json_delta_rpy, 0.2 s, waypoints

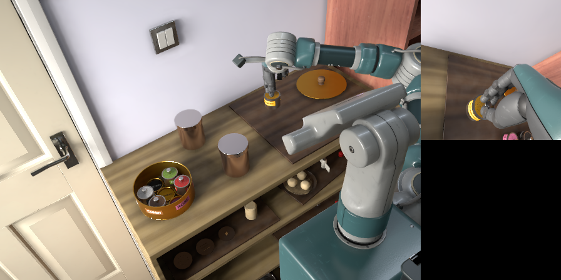R 589 -226 181, 1 0 -100, 87 -49 1, 5, tips 15 34 124, 24 51 126, 6 56 125, -10 42 58, -21 41 53. Base. Camera -173 320 900, 67 -28 -69, -51 -85 -14

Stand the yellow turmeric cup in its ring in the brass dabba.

{"arm": {"position": {"x": -2.2, "y": 56.0, "z": 0.3}, "rotation": {"roll": 0.5, "pitch": 0.0, "yaw": 6.0}, "grip": 0.00, "thumb": {"thumb_x": -0.1, "thumb_y": 7.4, "thumb_z": -1.9}, "index": {"index_x": -1.1, "index_y": -3.7, "index_z": -1.3}, "middle": {"middle_x": -0.2, "middle_y": -4.6, "middle_z": -2.0}, "ring": {"ring_x": -0.1, "ring_y": 0.3, "ring_z": 0.1}, "little": {"little_x": -0.1, "little_y": 0.0, "little_z": 1.7}}, "base": {"forward": 0.3, "left": -0.9, "turn_left": 0.0}}
